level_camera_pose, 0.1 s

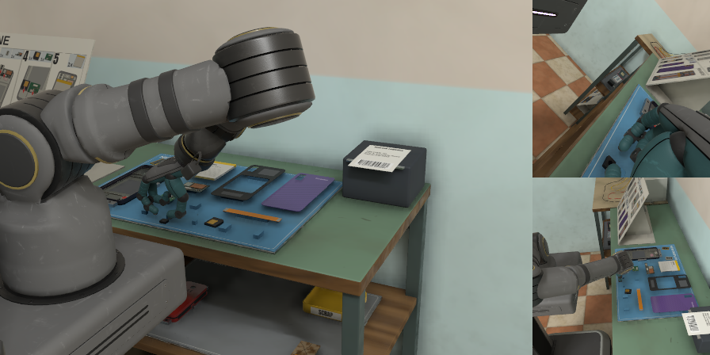R -179 442 965, -6 100 3, -89 -6 45, 9, tips 15 24 91, 15 54 92, 6 36 62. Base. Camera 1278, -1 36 93, 100 3 0
R455611491494600503411494545009t500500500i500500500m500500500 B500500500

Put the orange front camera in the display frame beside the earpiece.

R455613492494600503411494545009
